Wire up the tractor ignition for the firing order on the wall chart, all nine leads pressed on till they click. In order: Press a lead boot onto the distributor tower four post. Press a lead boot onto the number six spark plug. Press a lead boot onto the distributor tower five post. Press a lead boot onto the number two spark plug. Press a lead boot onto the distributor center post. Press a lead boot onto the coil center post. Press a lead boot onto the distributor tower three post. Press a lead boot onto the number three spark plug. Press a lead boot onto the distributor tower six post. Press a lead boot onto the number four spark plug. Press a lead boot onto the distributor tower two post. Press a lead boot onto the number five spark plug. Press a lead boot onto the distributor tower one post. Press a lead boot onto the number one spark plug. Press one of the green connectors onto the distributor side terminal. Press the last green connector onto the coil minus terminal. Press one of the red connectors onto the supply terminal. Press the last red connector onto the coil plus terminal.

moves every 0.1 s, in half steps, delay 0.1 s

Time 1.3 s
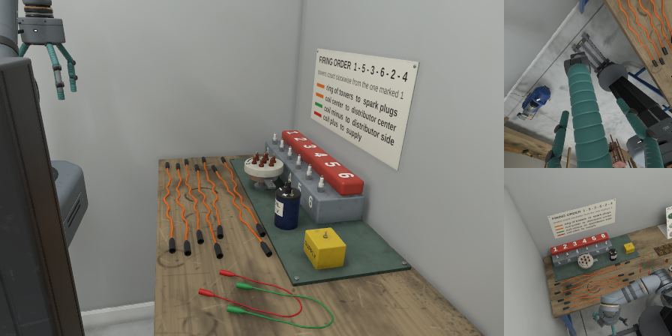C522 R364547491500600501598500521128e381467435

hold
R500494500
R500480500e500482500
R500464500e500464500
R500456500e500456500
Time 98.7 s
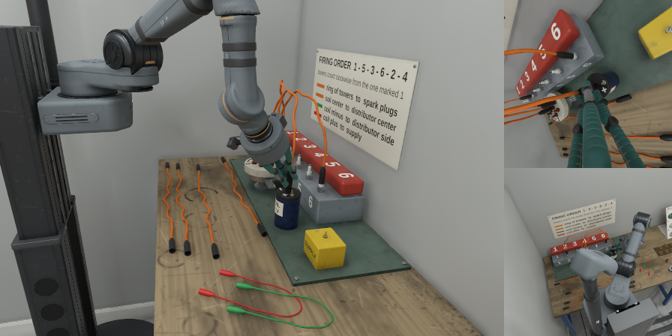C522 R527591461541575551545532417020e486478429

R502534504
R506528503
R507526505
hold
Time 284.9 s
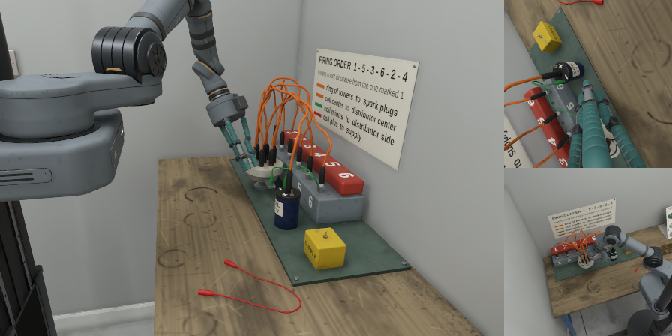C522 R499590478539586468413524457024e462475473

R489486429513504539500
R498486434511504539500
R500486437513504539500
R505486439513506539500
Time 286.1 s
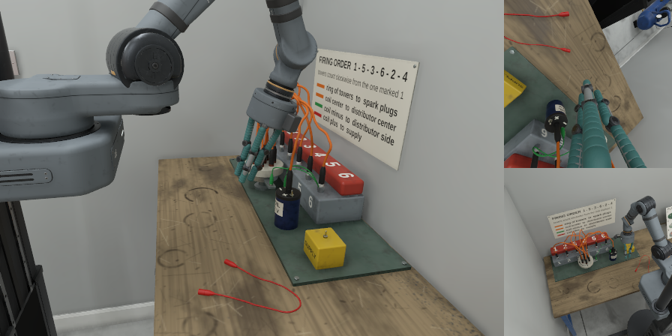C522 R499581440467594500412470463024e499461421

R510500434531504522500
R512506430531504520500
R513516428533504520500
R515536428533502520500
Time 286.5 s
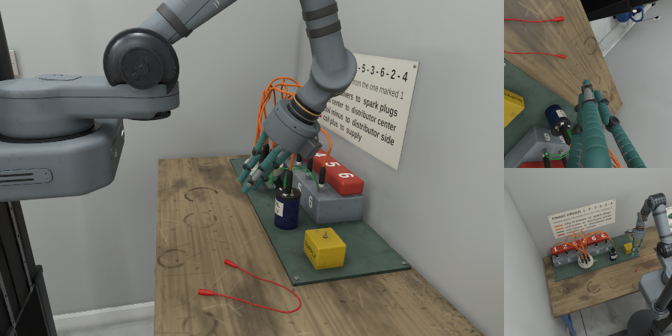C522 R501581424450583524417462458024e511468401

R516554434530502518500
R516576450528500519500
R514592466524500517500
R512600480520500516500
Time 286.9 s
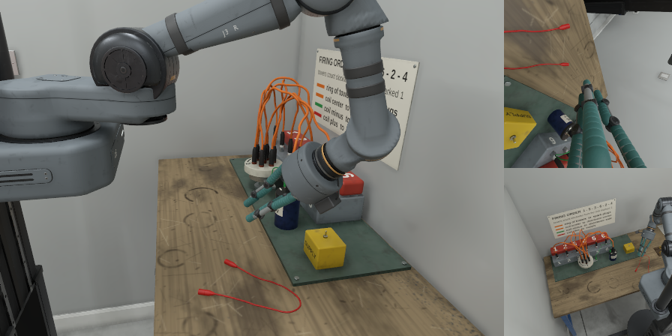C522 R505590411440569540422461452024e526489380

R508598487514500512500
R500584496509500509500
R491566505
R487548512500500500500
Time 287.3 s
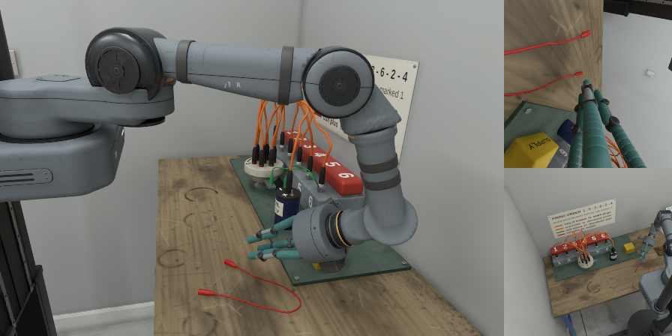C522 R506612407432554549428458445024e530520373

R489532511
R495518505
hold
R500500500
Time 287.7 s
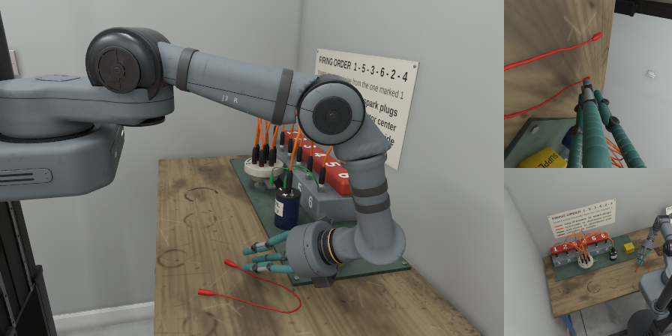C522 R504619409431553550428458445024e529528374

hold
R498500502
R489502509
R478504517498500498500
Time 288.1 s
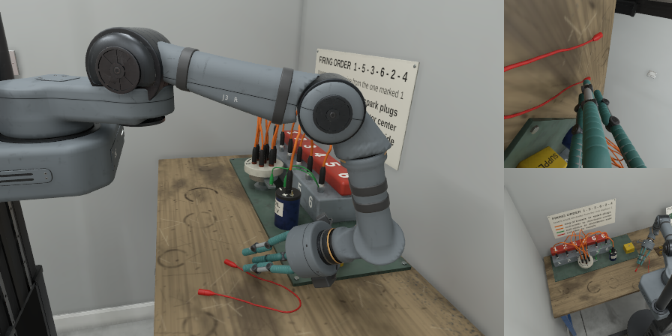C522 R504620409432554549428458445024e529527374

R470508520
R468512522
R472518520
R476520517
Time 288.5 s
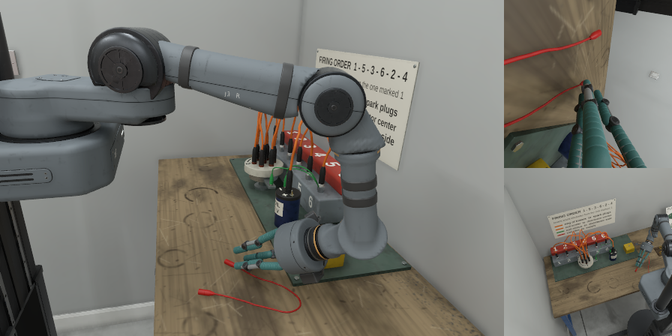C522 R498621413432554549427458446024e530525377

R481516512
R489512507
R494508503
hold
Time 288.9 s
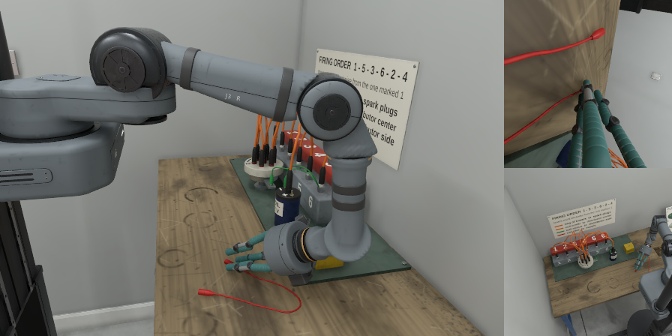C522 R494625415432554549427458445024e529528380

R498502500498500500490
R500502500498500500490
R498502500500500500484
R500500500
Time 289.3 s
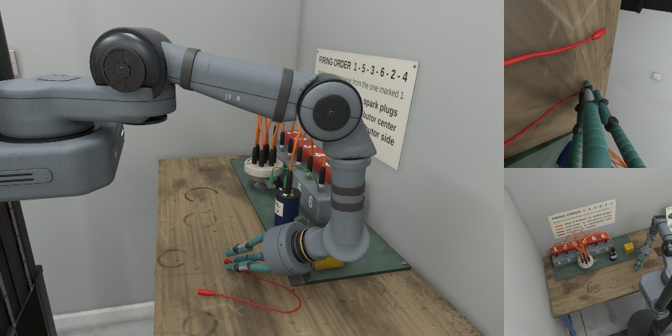C522 R494625416432555549427458446021e529528380

hold
hold
hold
hold
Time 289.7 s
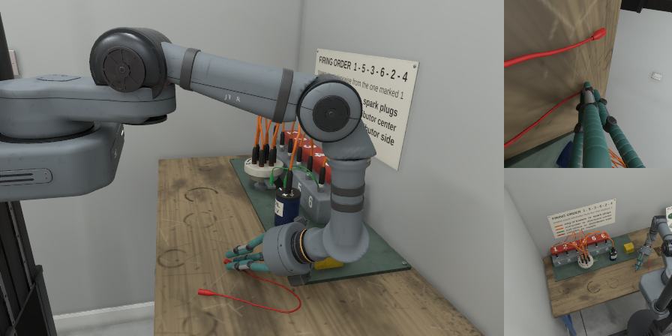C522 R494625416432554549427458446014e529528380

R500478500
R502454502498500498500
R517436504494500487500
R531430506491500477500
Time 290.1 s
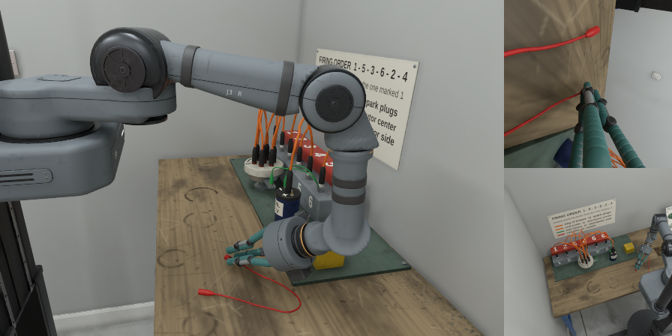C522 R494621416433556549427458446014e530522380

R541436509486502471500
R543446509482502472500
R541460509480502472500
R537470509478504472500
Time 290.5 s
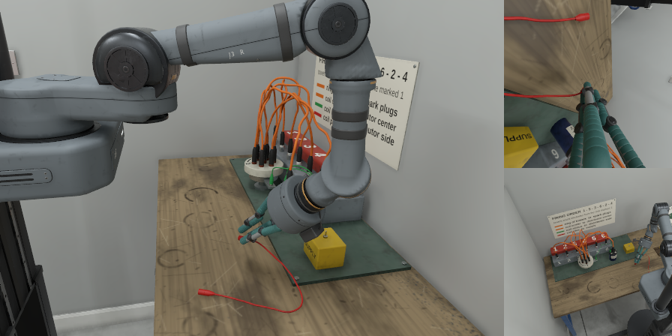C522 R502607417447573543418469451014e528496385

R535476510478504472500
R533478508476504473500
R531482508476502473500
R529484508476502471500
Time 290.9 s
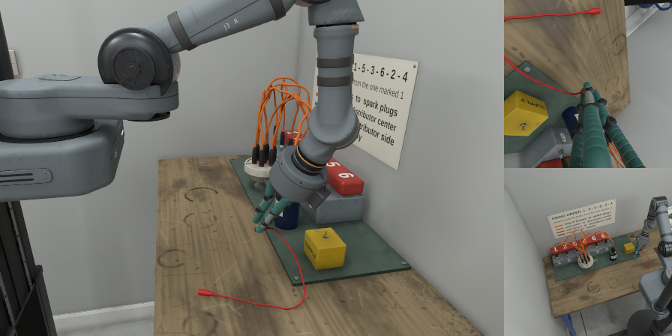C522 R510601419465588532412480458014e521479394

R529486508476504471500
R529486506476504473500
R531488506476504473500
R529488505478504472500
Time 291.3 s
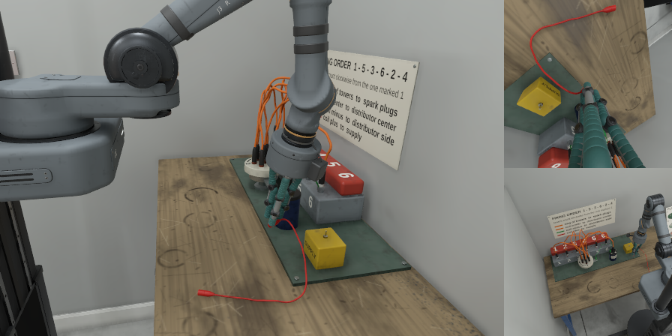C522 R517598421486598517407493463014e512469405

R521492504483504478500
R514496502490502487500
R510498503493502491500
R513498508495502493500e485498528
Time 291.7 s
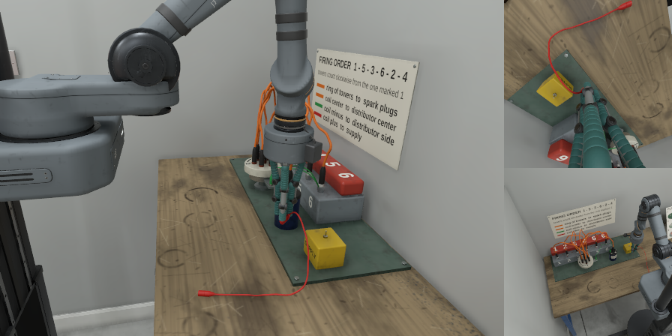C522 R521596422502600505406504466014e506465413

R514498514495502493500e476502535
R507500509493502491500e466506534
R502500498491502489500
R509496493488502487500
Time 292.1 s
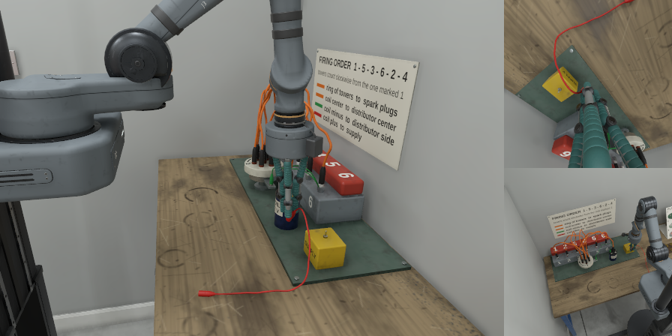C522 R524595425508600502406508467014e502465419

R520492496486504486500
R524490499482506484500
R533488504477508481500
R543488505473508477500
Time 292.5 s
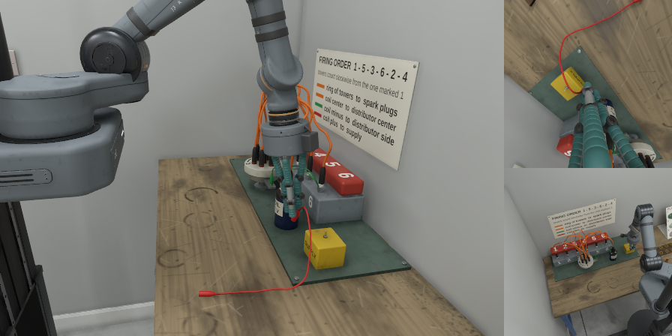C522 R527594424518598493406515468014e489469427

R555490505471510475500
R563496506469510476500
R560512509471508479500
R549530508476506483500
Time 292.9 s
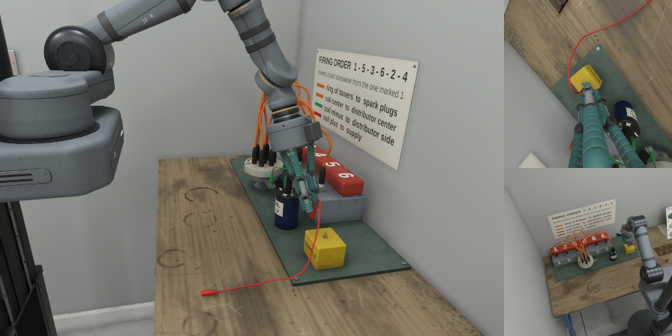C522 R536592425530592477407523470014e479479438

R531536504484504488500
R510532503
R500520500
hold
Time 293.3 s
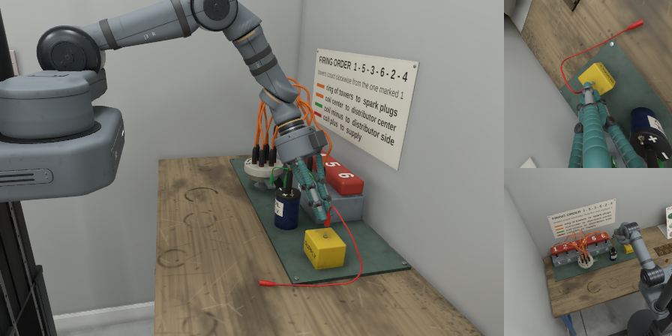C522 R545599427538584462409528470014e480492444

hold
hold
R500506500
R500510498
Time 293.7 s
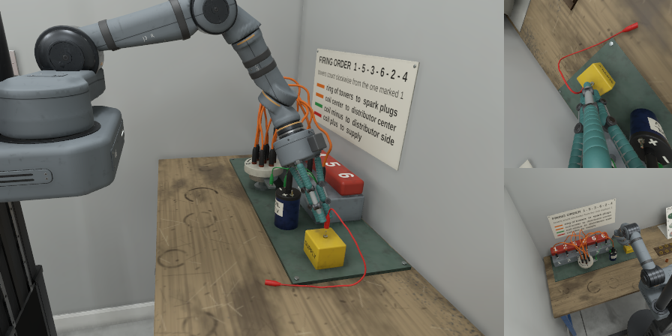C522 R545600427538584463409528470014e480493444

R500510496
R500508496
R501506496
R501504496
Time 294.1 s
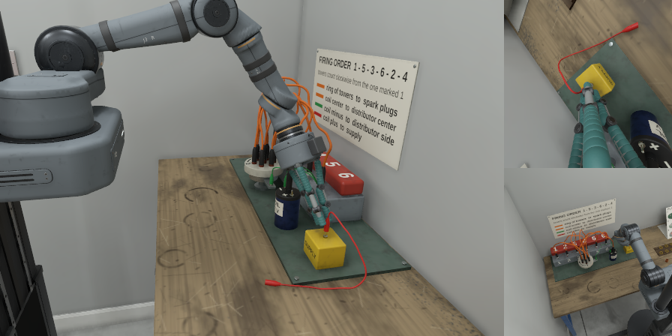C522 R545602426538585462409528470014e480495444

R504502498
R504502500
R502502502
R499502504
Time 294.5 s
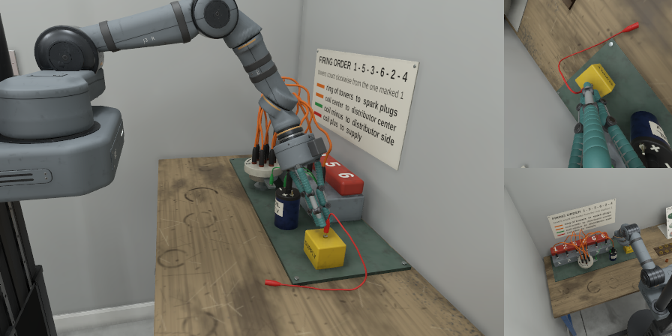C522 R545602426538585463409528470014e481495443

R496502500
R496502499
R498502496
R501504496
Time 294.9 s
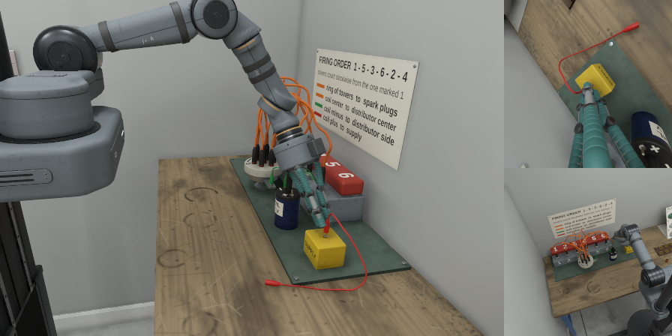C522 R545603426539584463409529470014e480495443

hold
R500504500
R500504500
hold
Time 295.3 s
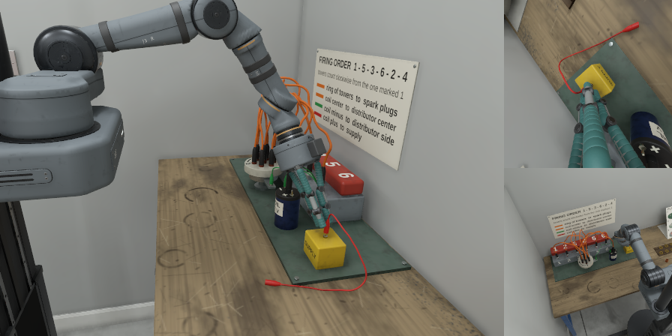C522 R545603426538584463409528470014e480495443

hold
R502512498
R503518496
R503522496
R505526495
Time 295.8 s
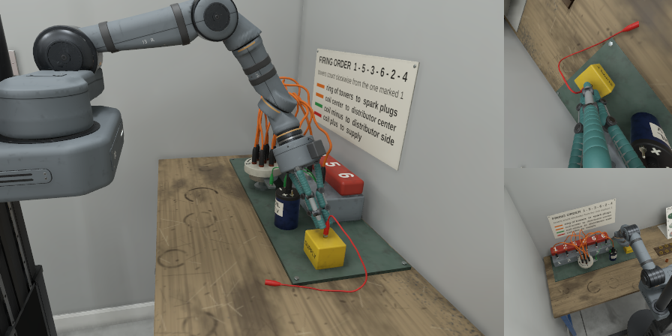C522 R545604426538584462409528470014e480497444

R505530495
R506534497
R503532496
R503530494
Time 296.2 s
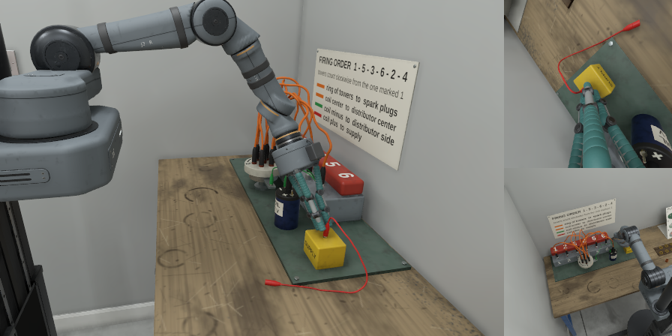C522 R545605426540583461409529470014e480499444

R506504501500500502500
hold
hold
R506504499
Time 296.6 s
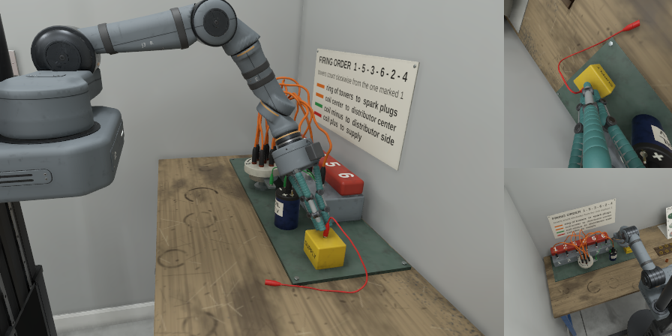C522 R545605426539583460409529470014e480499445

hold
R506504499502500500510
hold
hold
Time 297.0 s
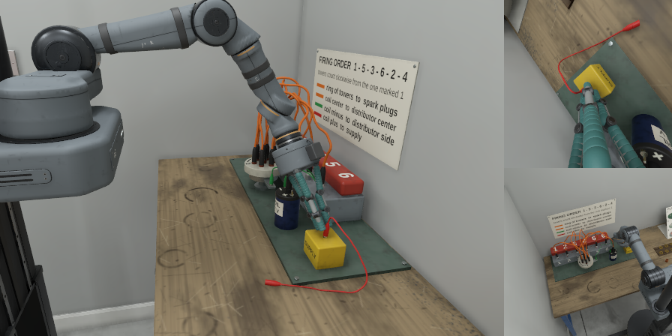C522 R545605426539583461409529471014e480499444

R506502499
R499492504
R488472514
R482458514505498505500
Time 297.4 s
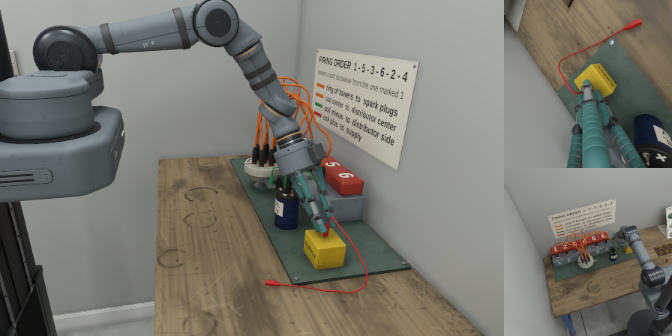C522 R546605426539583461409529471024e480498444

R482450502514496516500
R488450485519494526500
R497452472522492532500
R499460462520488534500
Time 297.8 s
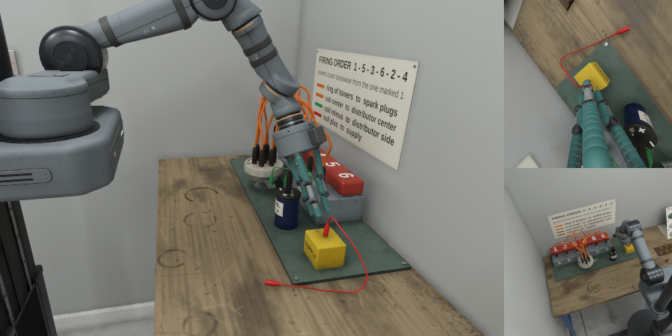C522 R542595427532590469407523470024e481484441

R496472454514486535500
R492488451511486537500
R488506455511484537500
R491518461514484535500
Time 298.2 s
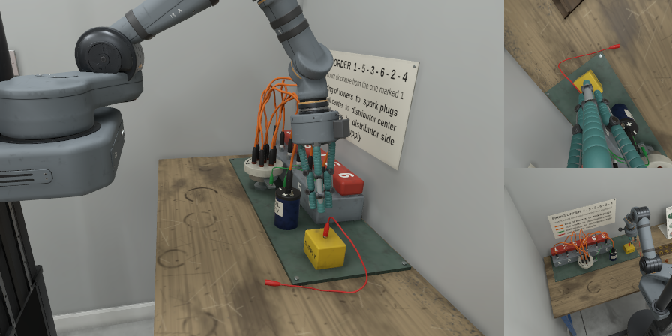C522 R541589418511597480407503463024e494473428

R490522467516486534500
R491520473520486532500
R491518479522488532500
R494518481524488529500
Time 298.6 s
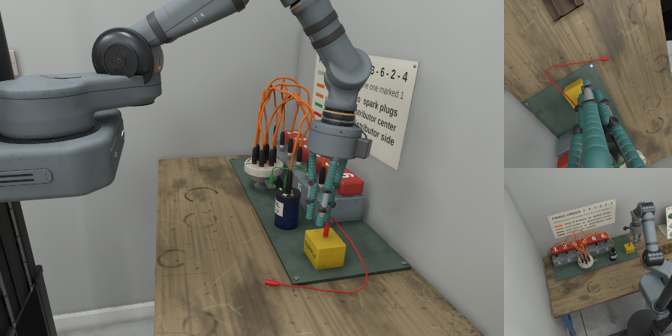C522 R539593411488599491414485452024e507477417

R494518483524488529500
R492518483524490529500
R492518483524488529500
R490522483524486529500
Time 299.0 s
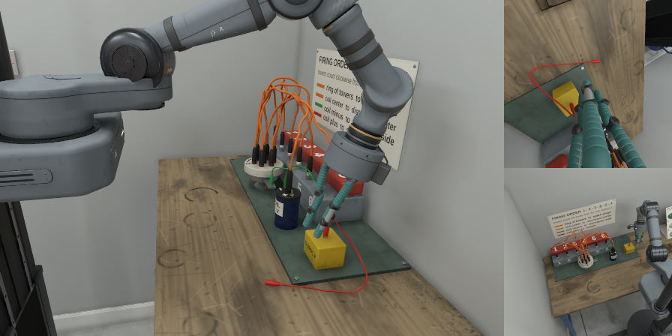C522 R537596407466594505423475442024e519488405

R488524481522486530500
R483532480520484528500
R479542476517480526500
R475550479513480523500
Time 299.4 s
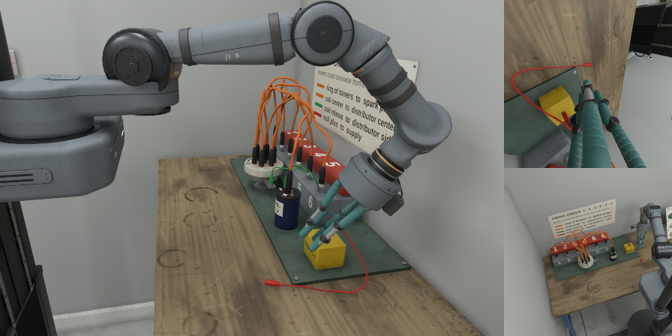C522 R535601403448584513434470431024e528505395

R474558485506484513500
R479556493503490506500
R486542500
R494528499
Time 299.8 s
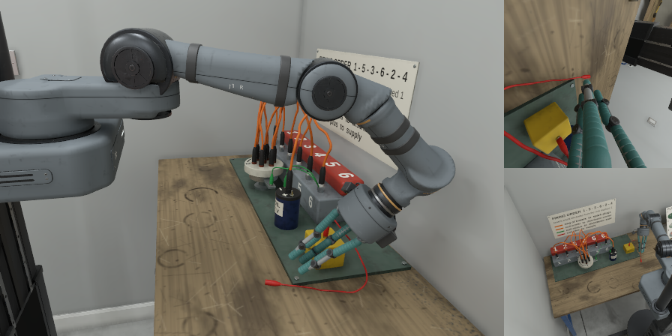C522 R529613399434575511449467420024e530524391

hold
hold
hold
R500500502
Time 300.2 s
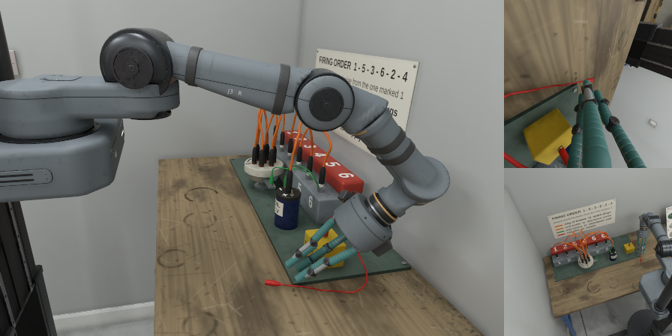C522 R529617399434575511449467420024e529527391

R494502503500500502500
R480508502500502504500
R470514504499502506500
R464518504499502506500
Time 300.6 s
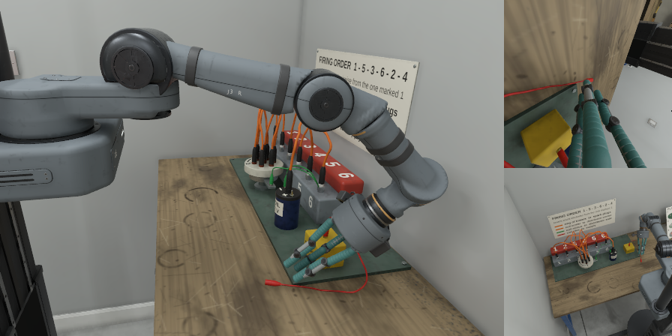C522 R527618400434574511449467420024e529527391

R467522506501502506500
R470524506500502504500
R476522503500502502500
R484518502
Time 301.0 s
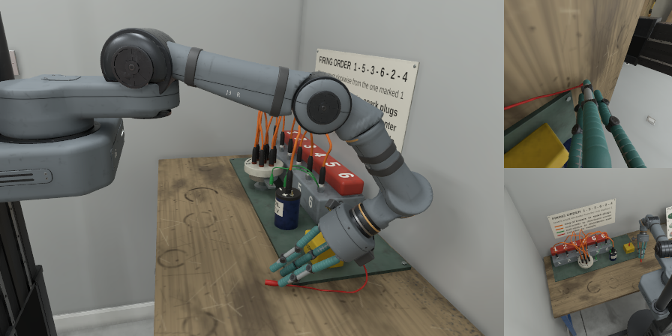C522 R520622401431571512450464421024e529529392

R492512501
R498506500
R500502500
R500500500500500500483
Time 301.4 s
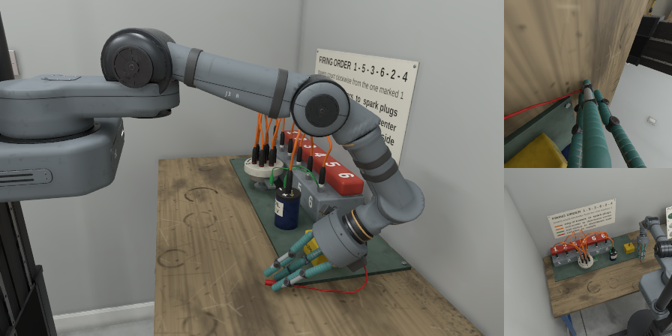C522 R517625401431571513449464422024e528530392

hold
hold
hold
hold
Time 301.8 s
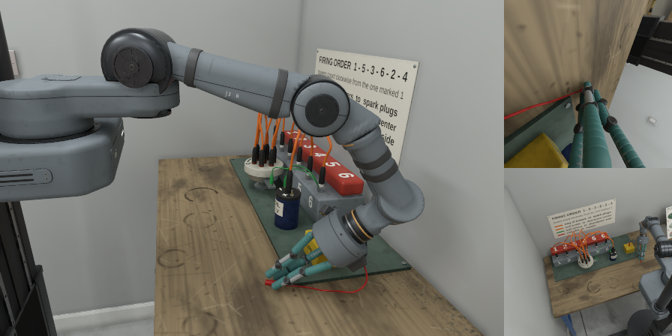C522 R517625401431571513449464422016e528530392

hold
hold
hold
R500478500
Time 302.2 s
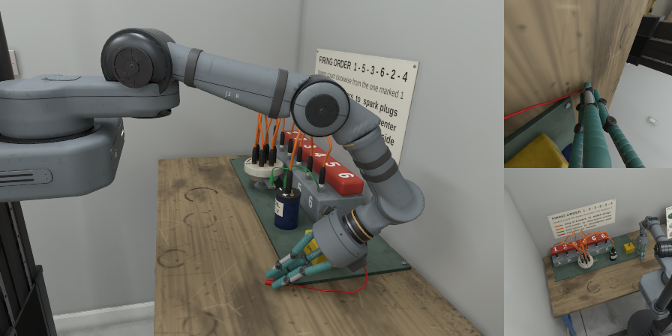C522 R517625401431571513449464422014e528530392

R500452500498498498500
R503434496495488491500
R505426493490478483500
R509428493489472477500
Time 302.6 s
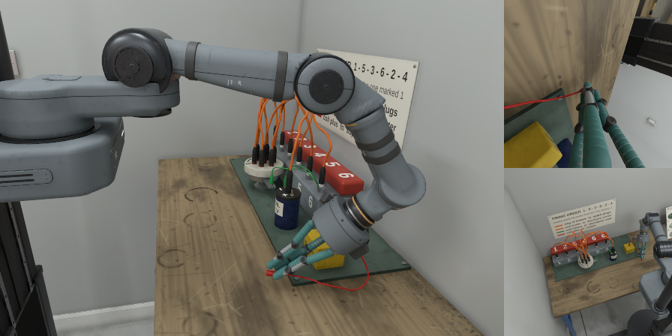C522 R518617400433573510450465420013e529518394

R511434495489470475500
R514444496491470475500
R516454502495472474500
R517462508497474474500
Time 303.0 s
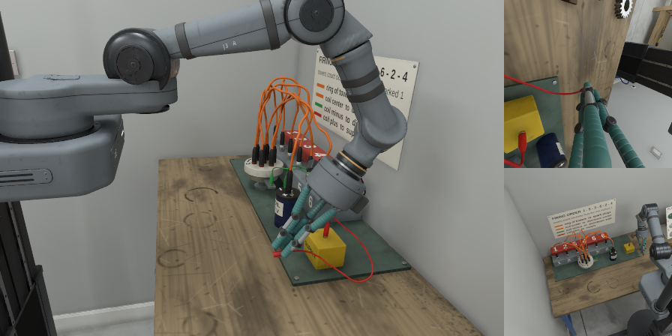C522 R520602399448585492461468414013e523493404

R518468512499472472500
R518472516501472472500
R518474516503474471500
R520478514505474473500e446452523
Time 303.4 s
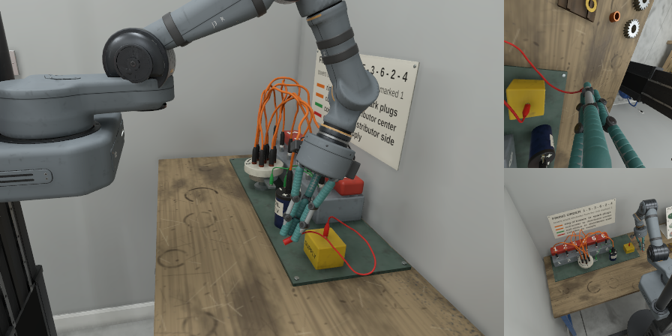C522 R524595402469594483473474407013e514478412

R518480514507474473500
R516482516507474473500
R518482516509474473500
R520482516511474474500
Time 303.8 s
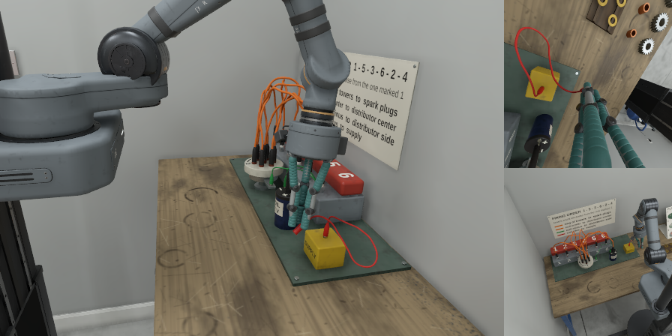C522 R528591405493598484487483402013e503468415

R520484516513472476500
R519486520515472478500
R519486522518474480500
R516488518514478484500
